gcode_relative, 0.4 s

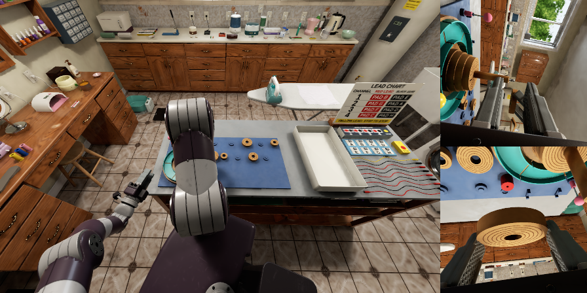R 253 -519 237, 34 -58 -74, 85 53 -2, 80. L 407 -281 194, 6 -100 0, 0 0 100, 28. Base. Head -69 52. Camera -32 -72 854, 22 -57 -79, -93 -36 0

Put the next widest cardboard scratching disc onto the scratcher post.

T1 G91 G1 X81.2 Y41.6 Z-0.6 A0.4 B-0.3 C14.7 S77.3
